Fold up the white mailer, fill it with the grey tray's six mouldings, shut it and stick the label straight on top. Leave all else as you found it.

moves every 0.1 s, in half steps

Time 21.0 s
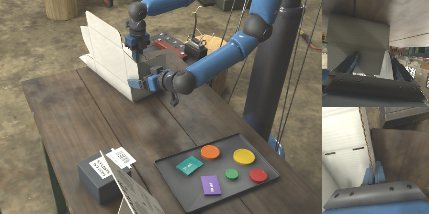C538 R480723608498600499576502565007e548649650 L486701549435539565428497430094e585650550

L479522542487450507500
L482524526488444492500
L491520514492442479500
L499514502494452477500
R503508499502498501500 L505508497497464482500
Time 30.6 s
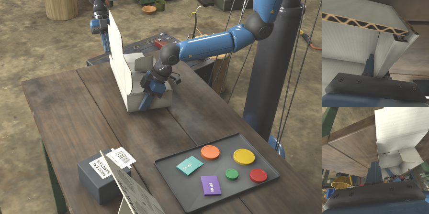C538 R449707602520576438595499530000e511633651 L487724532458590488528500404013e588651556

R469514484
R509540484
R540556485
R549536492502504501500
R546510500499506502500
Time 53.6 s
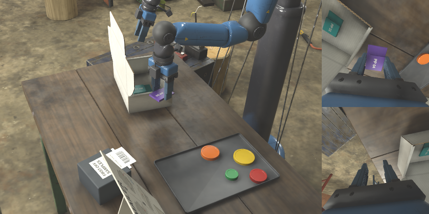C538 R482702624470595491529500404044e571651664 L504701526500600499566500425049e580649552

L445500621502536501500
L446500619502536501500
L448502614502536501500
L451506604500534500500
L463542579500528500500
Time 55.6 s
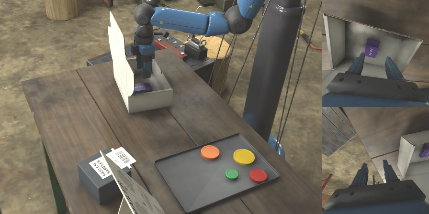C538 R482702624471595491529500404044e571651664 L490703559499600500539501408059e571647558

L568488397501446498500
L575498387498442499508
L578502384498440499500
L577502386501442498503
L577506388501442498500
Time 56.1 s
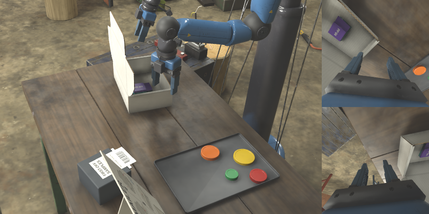C538 R482702624470595491529500404044e571651664 L510701529499600501581501441070e586650554

L574512389498442499503
L572518388498442499500
L574522389499442497500
L574526389499442497500
L574528391498442499505
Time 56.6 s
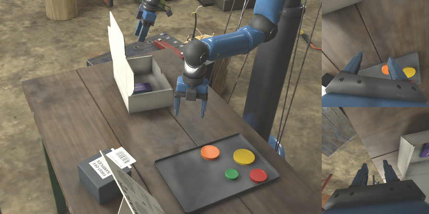C538 R482702624470595491529500404044e571651664 L530706498499600501600501493073e590651552

L574530391498444499500
L568530397499448497500
L543520436499466497500
L515506478
L503500499498498499500
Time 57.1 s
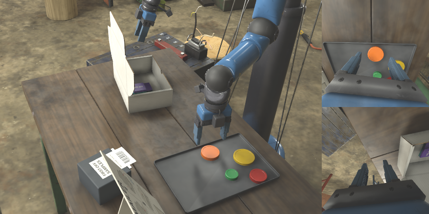C538 R482702624470595491529500404044e571651664 L544712478500600501596500529078e588650545

hold
hold
hold
L507536490500500500497
L514568481500500500497
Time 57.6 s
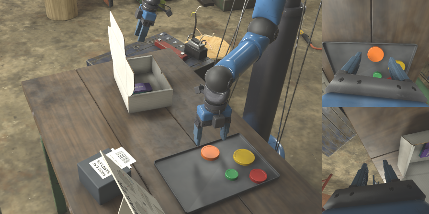C538 R482702624470595491529500404044e571651664 L544713478500600500596500529078e588650544

L510564487
L503546497
L502526501
hold
hold
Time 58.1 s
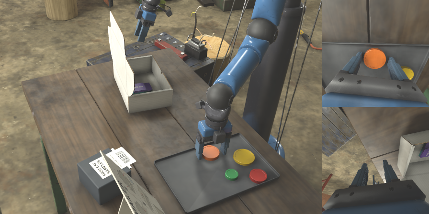C538 R482702624470595491529500404044e571651664 L546726476500600500596500529075e587649542

L499498502500500500469
hold
L500500500
hold
hold
hold
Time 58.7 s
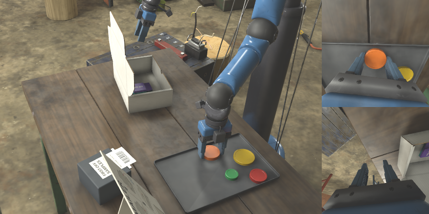C538 R482702624470595491529500404044e571651664 L546726476500600500596500529058e587649542

L489464515
L476430537
L463430564
L449446589
L436456606
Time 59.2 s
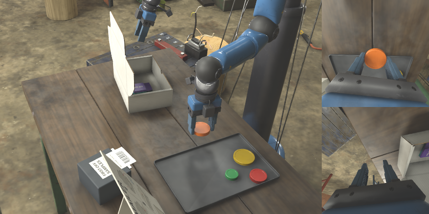C538 R482702624470595491529500404044e571651664 L536711492500600499596500529058e590651550

L431460615
L427464620
L427468622
L429474620
L430482617
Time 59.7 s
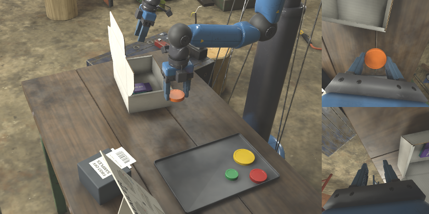C538 R482702624470595491529500404044e571651664 L516702525500600499596500529058e590651555

L428490616
L428496618
L427500620
L427500620
L428498616
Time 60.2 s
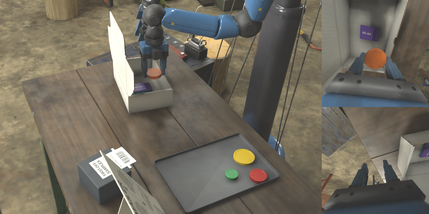C538 R482702624470595491529500404044e571651664 L498701554500600499596500529058e578649557

L431500613
L438506604
L447518590
L461562563
L475604538
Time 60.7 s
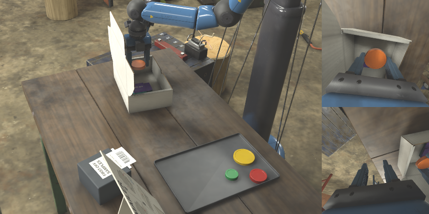C538 R482702624470595491529500404044e571651664 L482712580501600499596499529058e561643565

L488606517
L496580505501500503510
L502544501
hold
hold
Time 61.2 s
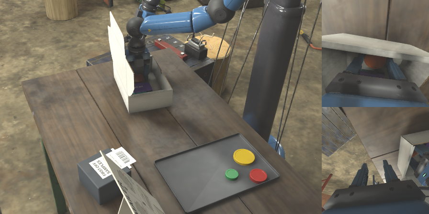C538 R482702624470595491529500404044e571651664 L481726581500600500596500529068e555641567

hold
L500500500
hold
hold
L500476500
L501448498
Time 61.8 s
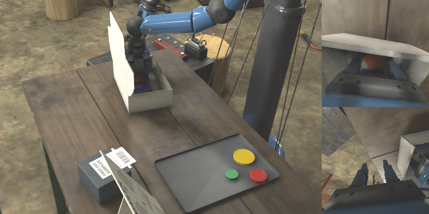C538 R482702624471595491529500404044e571651664 L481724581500600500596500529068e556641566

L506410494500502500500
L516384482500504500503
L541410454500510500500
L564454428499516497504
L579482407499520497500
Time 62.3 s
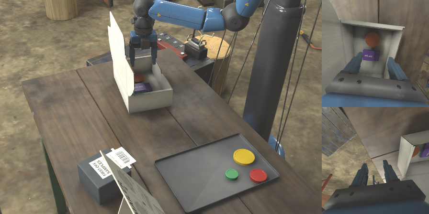C538 R482702624471595491529500404044e571651664 L490702572499600500598501522072e569647562

L588496398500522500500
L595502391500524500500
L598502388499524497504
L598500388499522497500
L598502388498522499500
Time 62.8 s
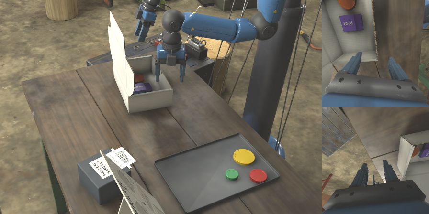C538 R482702624470595491529500404044e571651664 L513701545499600501600501502076e593651557

L597506390498522499500
L595508391497522497504
L592512393497524497500
L592518394498524499500
L592520393498522499500
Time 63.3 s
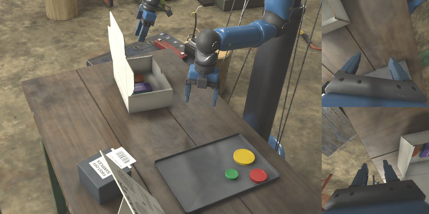C538 R482702624470595491529500404044e571651664 L541704512499600501598501478080e603651563

L594522393497522497504
L593522395497522497500
L592524394498522499500
L592526393498522499500
L588524400499522497500
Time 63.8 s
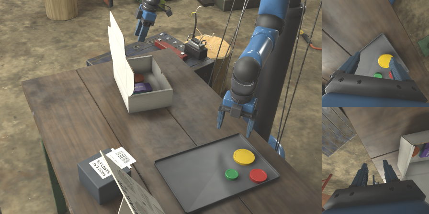C538 R482702624470595491529500404044e571651664 L566710484498600501591502458084e597651557

L555514438499514497500
L519504479
hold
hold
hold
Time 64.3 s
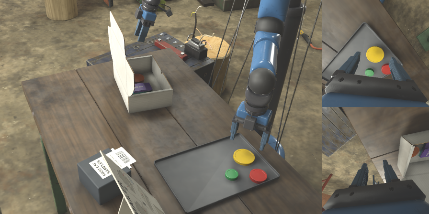C538 R482702624470595491529500404044e571651664 L573712476499600500588501453084e595651552

hold
hold
hold
L496534486
L491566476
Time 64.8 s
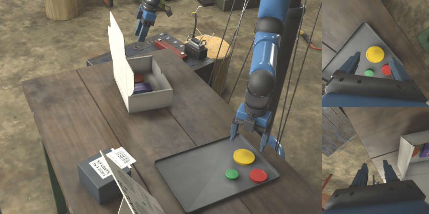C538 R482702624470595491529500404044e571651664 L573715474500600500588500453084e595651551

L493564483
L498548493
L501526498
hold
hold
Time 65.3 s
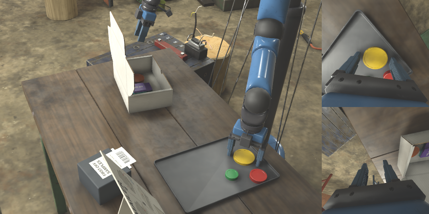C538 R482702624470595491529500404044e571651664 L572726472500600500588500453084e594651547

L499500502500500500468
L500500500
hold
hold
hold
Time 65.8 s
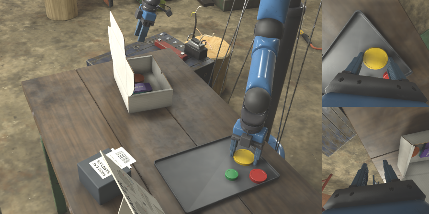C538 R482702624470595491529500404044e571651664 L572726472500600500588500453066e594651547

hold
hold
hold
L486464512500498500500
L468432530500496500500
L449438551500494500500
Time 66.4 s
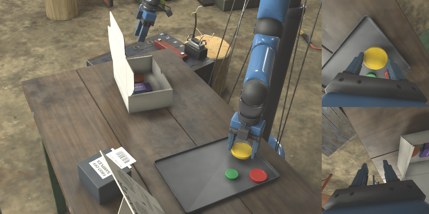C538 R482702624470595491529500404044e571651664 L568719475500600500589500454066e594651550

L431454568500492500500
L416462581500490500500
L406464588502490501500
L399468594502492501500
L396472598501492503500
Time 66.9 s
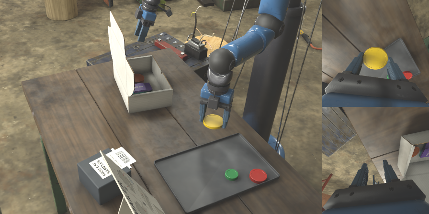C538 R482702624470595491529500404044e571651664 L548708494501600499592499461066e597651558

L395474601501492503500
L393476601502492501500
L396480598504490501500
L399486596504490501500
L401492595502492501500
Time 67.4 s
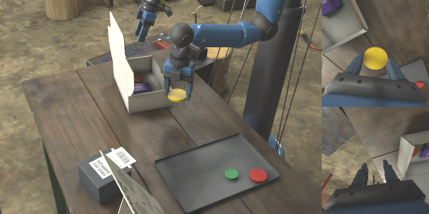C538 R482702624470595491529500404044e571651664 L516702524500600499595500470066e590651555

L401498595502492501500
L407504588501490503500
L418518575501492503500
L442564553502494501500
L465604533
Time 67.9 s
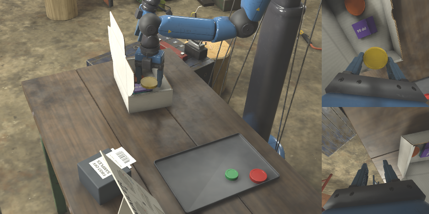C538 R482702624470595491529500404044e571651664 L493708545501600500597499477066e572648555

L485604514
L497582503499500502510
L502544501
L502512501
hold
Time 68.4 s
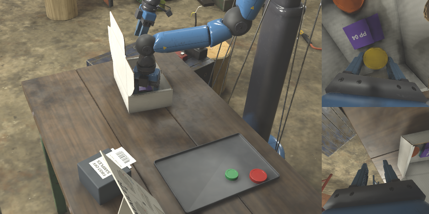C538 R482702624470595491529500404044e571651664 L492726547500600500597500477066e568647555

hold
hold
hold
hold
L500500500
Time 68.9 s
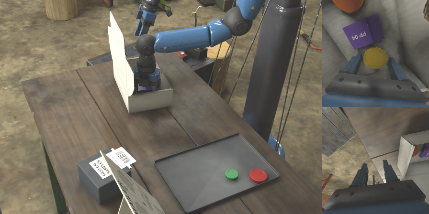C538 R482702624470595491529500404044e571651664 L492726547500600500597500477076e569647555

hold
L500500500
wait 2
L500476500
L501448498
L504414493500498500500
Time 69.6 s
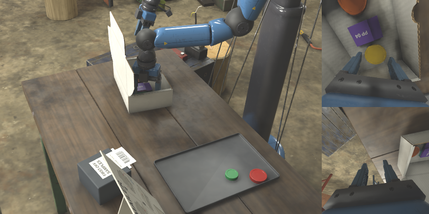C538 R482702624471595491529500404044e571651664 L492718547500600500597500477076e570647555

L513390485500496500497
L534410458500492500500
L552448426501488498500
L568478404501484498496
L577496394500484500496
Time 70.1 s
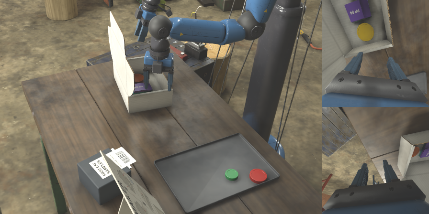C538 R482702624470595491529500404044e571651664 L504701529499600500599501487069e579649553

L578506390500484500500
L578510392499482497500
L577512394499482497500
L577512394498484499496
L577514394498484499500
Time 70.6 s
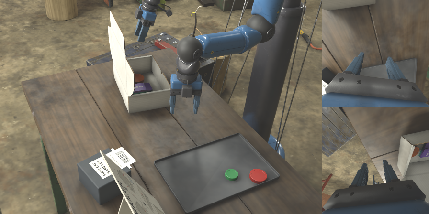C538 R482702624470595491529500404044e571651664 L526704500499600500600501503065e587650551

L577516394498482499500
L578518392499482497500
L578518392499482497495
L575518393498482499500
L575518393498484499500
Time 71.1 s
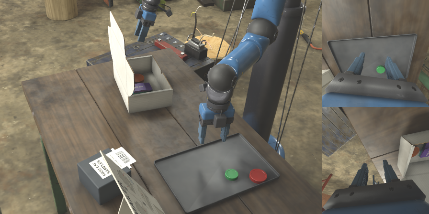C538 R482702624470595491529500404044e571651664 L546709471499600500598501520060e587649541

L578520392498484499500
L573520401498484499500
L546512439500490500500
L515502478
hold
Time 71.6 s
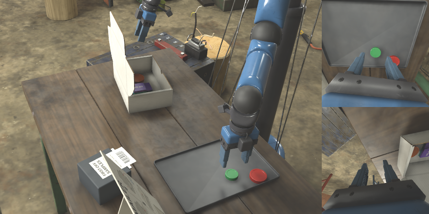C538 R482702624470595491529500404044e571651664 L559712454499600501596501529060e586646528

hold
hold
hold
L503536497500500500496
L506568494
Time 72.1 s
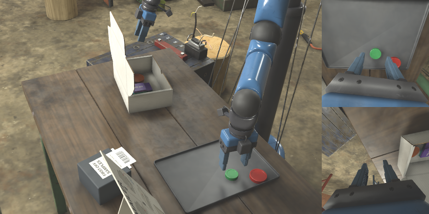C538 R482702624470595491529500404044e571651664 L559715454499600500596501529060e586645528

L506566495
L501546498
L500524500
hold
hold
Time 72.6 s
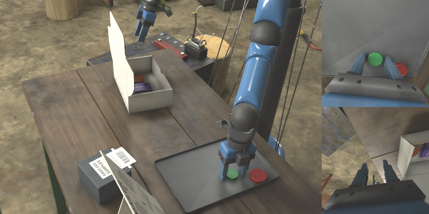C538 R482702624470595491529500404044e571651664 L559726453499600500596501529056e585644525

L502500501498500499468
hold
hold
hold
hold
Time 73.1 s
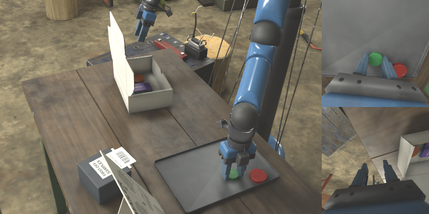C538 R482702624470595491529500404044e571651664 L559726453500600499596500529038e585644526

hold
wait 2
L491466516
L479436533
L465440558
L452456579
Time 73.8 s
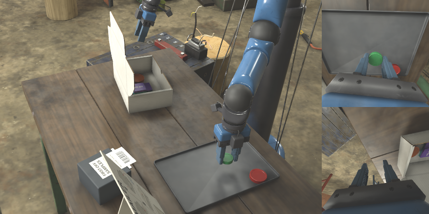C538 R482702624470595491529500404044e571651664 L555716460500600499596501528038e586647534

L444464593
L439468602
L434472611
L428474616
L427474620
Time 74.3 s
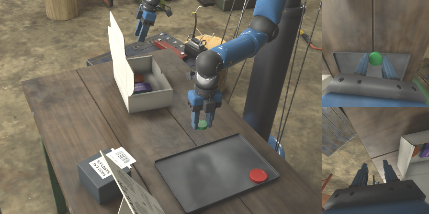C538 R482702624470595491529500404044e571651664 L535707492500600499596500529038e590651550

L426476624
L426480624
L427482620
L431488615
L432492611
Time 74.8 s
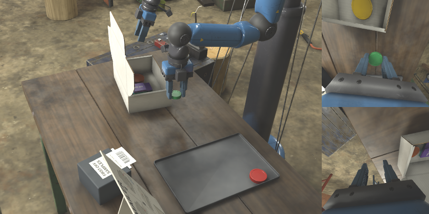C538 R482702624470595491529500404044e571651664 L516702525500600499596500528038e590651555

L431496613
L431498615
L431500615
L431498615
L431498613
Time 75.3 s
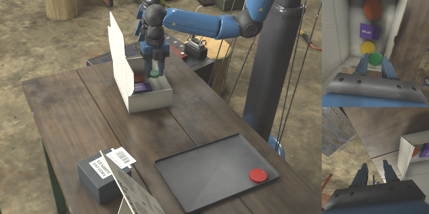C538 R482702624470595491529500404044e571651664 L497701556500600499596500528038e578649557

L432500611
L436500604
L444510593
L458552569
L472592544502498501500
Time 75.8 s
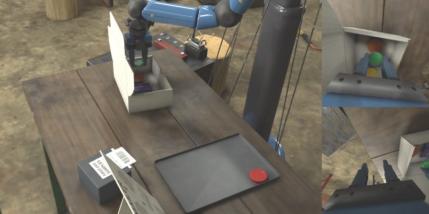C538 R482702624470595491529500404044e571651664 L482710580501600499596500529038e561644565

L487596521
L496576507501500503510
L500542500
hold
hold
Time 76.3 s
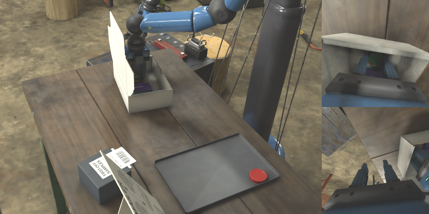C538 R482702624470595491529500404044e571651664 L481723581500600500596500529041e556641566

L502500501
hold
hold
hold
L500476500
L501448498
